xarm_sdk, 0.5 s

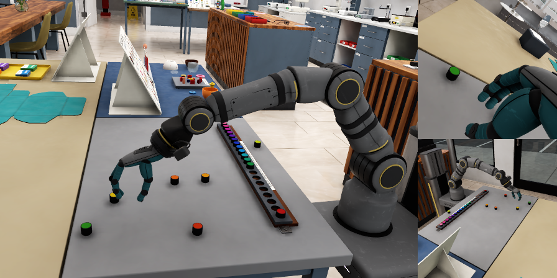R 662 4 856, 15 16 -98, 94 -32 9, 30, tips 13 18 105, 20 61 105, 5 61 105. Base. Camera 700 678 1280, -26 -88 -40, -97 25 7
arm.set_servo_cartesian([662.4, 4.1, 856.1, 174.7, -11.7, 72.4])
arm.set_gripper_position(321)
arm.move_thumb(12.8, 17.8, 104.5)
arm.move_index(20.2, 60.7, 105.5)
arm.move_middle(5.2, 60.9, 104.9)
base.move(0.0, 0.0, 0.0)

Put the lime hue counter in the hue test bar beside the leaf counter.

arm.set_servo_cartesian([743.6, 41.9, 847.1, 172.8, -14.9, 71.8])
arm.set_gripper_position(319)
arm.move_thumb(12.7, 18.0, 104.5)
arm.move_index(20.2, 61.0, 105.5)
arm.move_middle(5.2, 61.4, 104.9)
